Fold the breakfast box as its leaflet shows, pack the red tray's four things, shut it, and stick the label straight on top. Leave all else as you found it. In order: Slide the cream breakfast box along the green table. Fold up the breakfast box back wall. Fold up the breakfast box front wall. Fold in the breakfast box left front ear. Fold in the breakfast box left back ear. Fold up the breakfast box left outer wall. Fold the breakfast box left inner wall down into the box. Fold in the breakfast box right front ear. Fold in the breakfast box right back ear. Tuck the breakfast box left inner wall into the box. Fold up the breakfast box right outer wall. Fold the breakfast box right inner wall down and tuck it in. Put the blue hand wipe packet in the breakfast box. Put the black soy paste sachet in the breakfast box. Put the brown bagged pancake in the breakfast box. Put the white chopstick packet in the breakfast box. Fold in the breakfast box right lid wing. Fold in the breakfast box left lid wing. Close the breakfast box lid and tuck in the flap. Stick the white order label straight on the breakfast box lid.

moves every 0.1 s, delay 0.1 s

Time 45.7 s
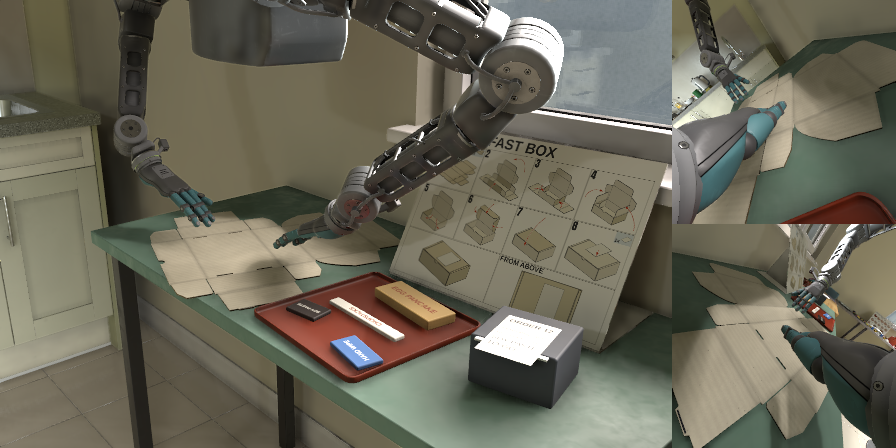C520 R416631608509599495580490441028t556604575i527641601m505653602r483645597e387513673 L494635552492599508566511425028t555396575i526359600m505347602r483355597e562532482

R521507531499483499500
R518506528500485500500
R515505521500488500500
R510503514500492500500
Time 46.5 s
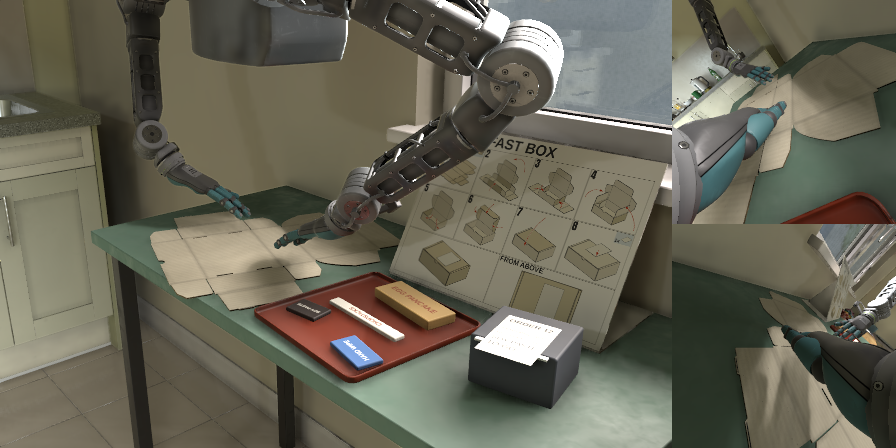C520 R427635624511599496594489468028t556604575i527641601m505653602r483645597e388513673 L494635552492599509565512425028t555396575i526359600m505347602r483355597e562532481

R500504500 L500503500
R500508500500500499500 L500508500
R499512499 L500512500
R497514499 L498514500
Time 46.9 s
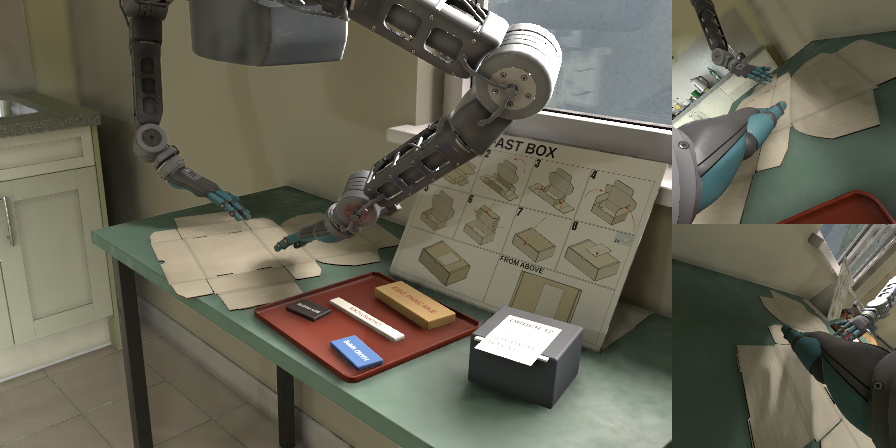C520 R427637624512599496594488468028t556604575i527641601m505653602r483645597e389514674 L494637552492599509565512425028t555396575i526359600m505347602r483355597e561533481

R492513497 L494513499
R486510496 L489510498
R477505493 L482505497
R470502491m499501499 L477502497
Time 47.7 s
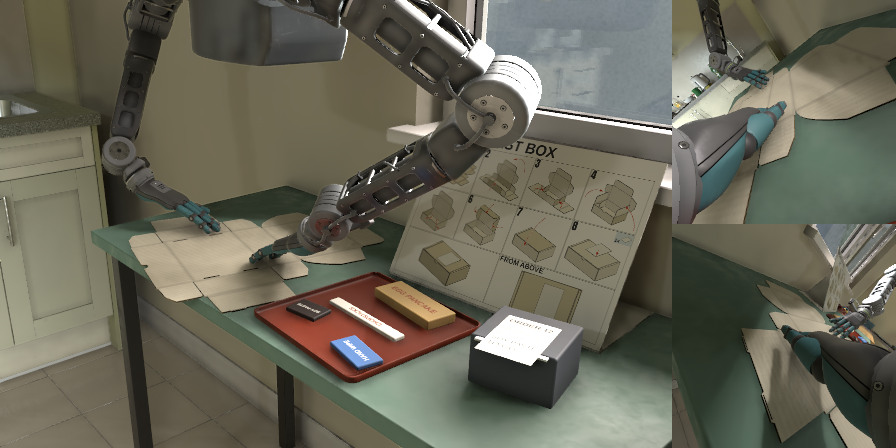C520 R409642619512599496594487468030t556604575i527642599m504655601r483645597e392524672 L481642550492599509566512426029t555396575i527358599m505346601r483355597e555543482

R469501492i499502495m500498502 L478500499i500498495m499501502e492512505
R470501492500501501500m500499500 L479500499e492512505
R469501492i500501498m499498501 L479500500i500499498m498502503e492512505
R469501491i501500501m499500499 L478500500i500500501m498501501e491512505
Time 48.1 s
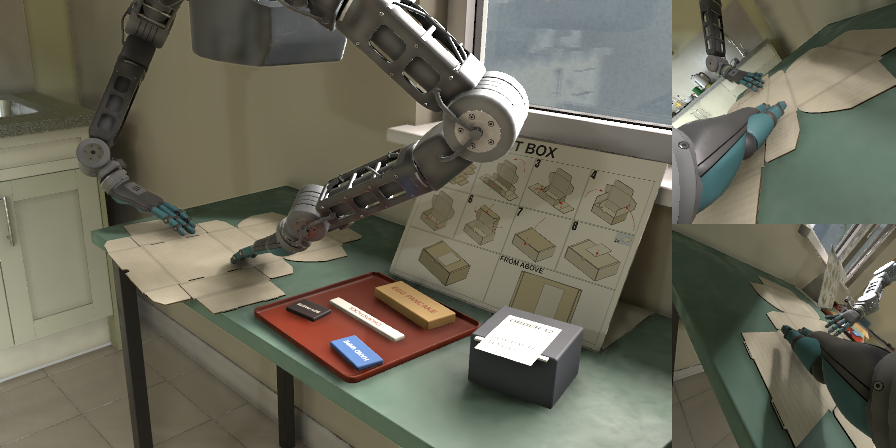C520 R396642615512599496594487468030t556604575i526643595m505654602r483645597e392528670 L472642550492599508566512426030t555396575i527356595m505345601r483355597e552549483

R471501491i500499503m498498501 L479500500i500502503m498502502e491511505
R474501492i500499501m498500499 L481501499i500501502m499502502e491510505
R480501495m498498500 L486501499e493508504
R486501497m498499499 L491501499m499500500e496506503
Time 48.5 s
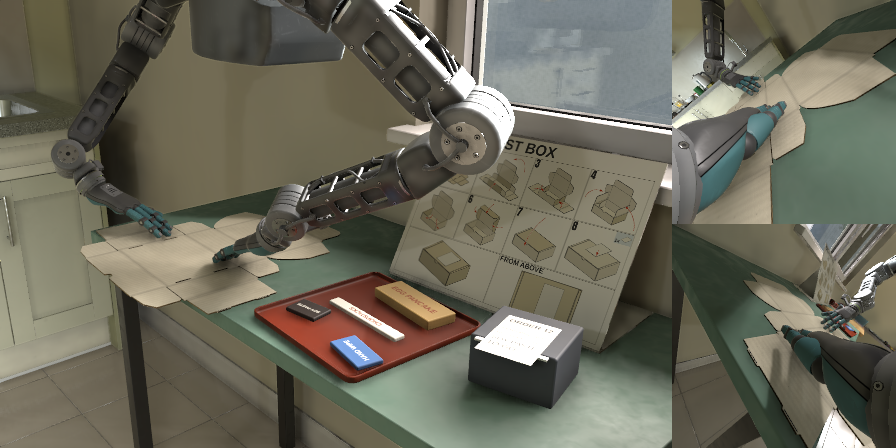C520 R384642612512599496594487468029t556604575i526643597m505654602r483645597e391533667 L463642550492599509566512426029t555396575i527357597m504347603r483355597e548553484

R494501498m499501497 L496501499m499500499e498503503
Rm499499498 Le500501504
Rm500498500 Lm499500499
Rm501499502 L500502500m498500498
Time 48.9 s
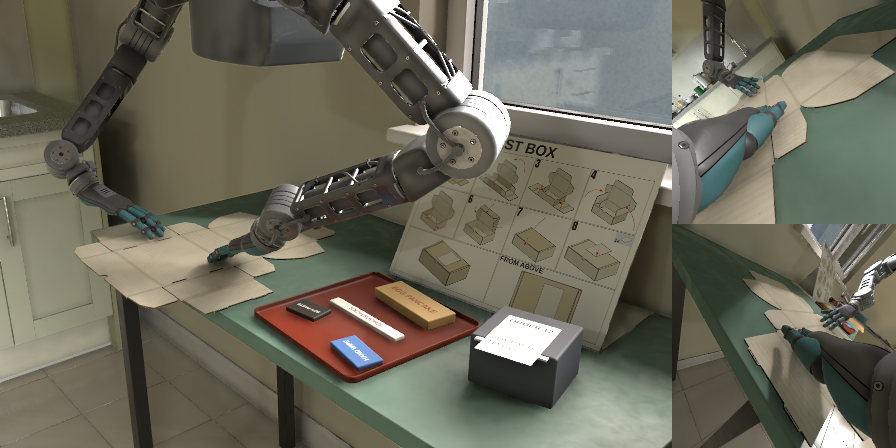C520 R382642611511599496594488468030t556604575i526643596m503654599r483645597e390535666 L462642550492599509566512426029t555396575i527356597m505347603r483355597e546555484

R499500500 Lm498500498
R497501499m501500503 L499502499m498499497
R495502497 L497503498m498498495
R493502494m500499501 L495503497m498497494
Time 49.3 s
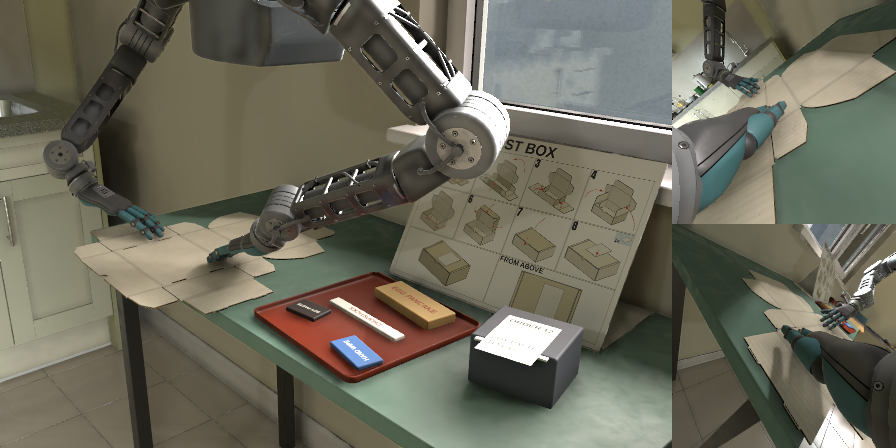C520 R381643611512599496594488468030t556604575i526643596m505655600r483645597e390535666 L461642550491599509566512426030t555396575i527356597m505347603r483355597e546555484

R491503492m499497504 L493503496m499497494
R492503493 L494502496m499499496
R494503495i500499501r499499501 L496501498i500499499m501501502
R496502497m498496505 L499501499i499499499m501502504
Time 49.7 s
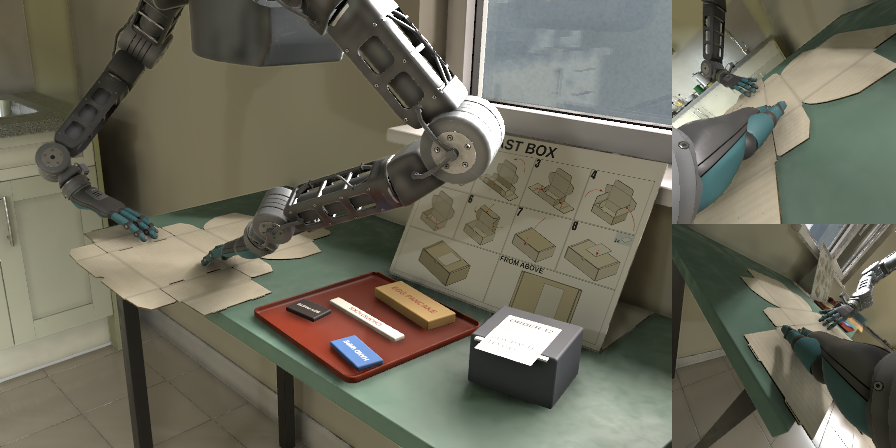C520 R378643608512599496594487468031t556604575i527644596m506656598r483645596e390538664 L459643548492599508566512426031t555396575i527356596m503344596r483355597e545557484

Ri500499502m497496505r499499502 Li499499499m501502505
Ri500499502m497495506r499498502 Lm501501503
Rr499498502
Re504503500 Lm501503504
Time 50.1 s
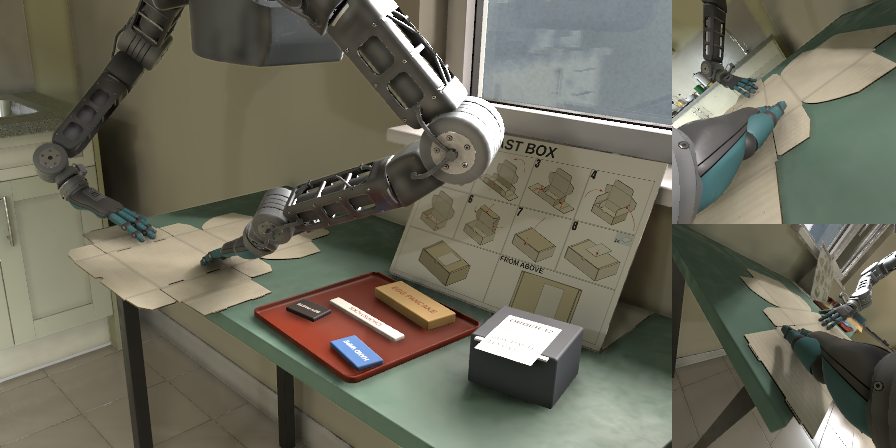C520 R377643608512599496594487468031t556604575i527644597m506656599r482645597e390539663 L459643548492599509566512426032t555396575i527355595m504344599r483355597e544557484

Rm497494507r500499502e510508500 Lm501502503r499501501
Rm497494507r500498503e517514499 Lm501503503
Rm497493507r500499502e521517498 Lr500500501
Rm497493508e522517497 Lm501504504
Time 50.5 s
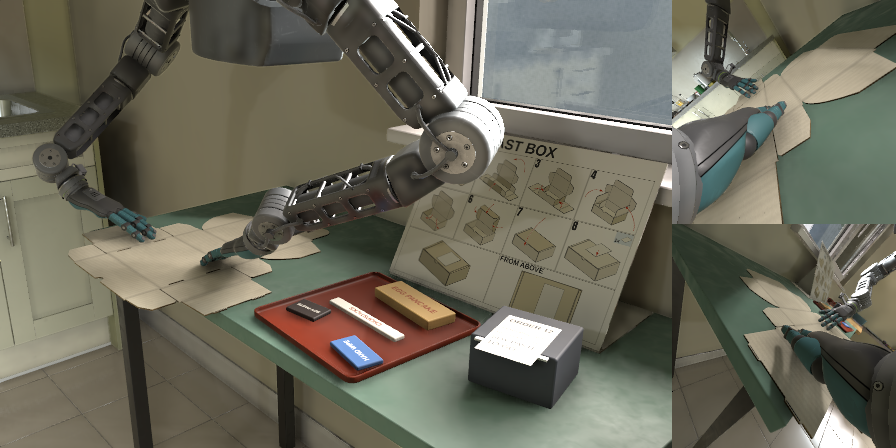C520 R377643608513599495594486468031t556604575i527643597m505655600r482645598e394542663 L459643548491599509566512426031t555396575i527355595m504345600r482355597e544557483

Rm497492508r500498502e523518495 Lm501504504
Rm497492509r500496504e524519493 Lm500503502r500499499
Rm497491509e524520491 L501503499499501499500m500504503r500498498
Rr499500500e519516493 Lm500502501
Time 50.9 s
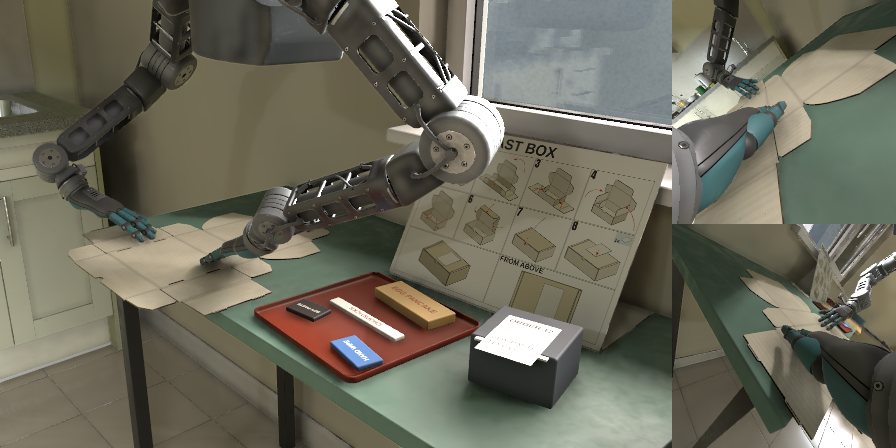C520 R377643608513599495594486468030t556604575i527643597m504654601r482644599e403550661 L458643549491599509566513426031t555396575i527355595m504346602r482354597e544556483

R499503500r500500499 Lm501504503
Ri500500499m497491509r500500499 Lm501502501
Lm501503501
Lm501501500
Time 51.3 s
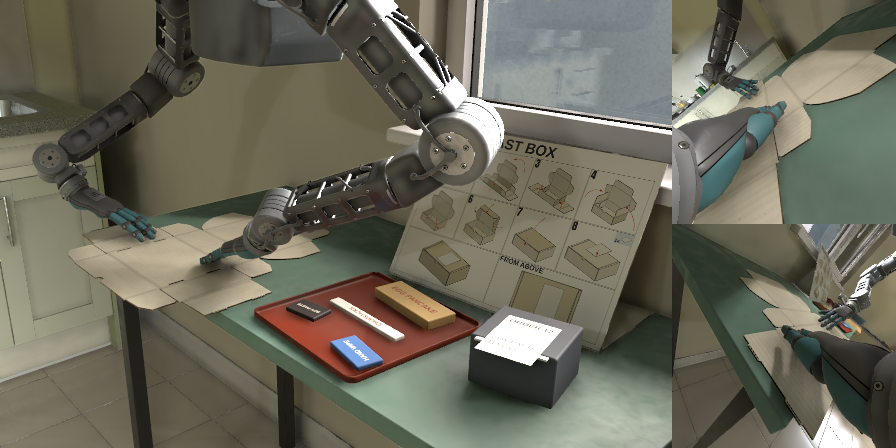C520 R378643608513599495594486468030t556604575i527643597m504654600r482644597e408554659 L458643549491599510566513426031t555396575i527355595m504346601r482354597e544557483

Lm501500498
R499499500m497490510 L501498499m501501499
R499495500r500501500 L501493499m501502501
R498490495501500501500m498490510r500501500 L504488498500499500500m500503503
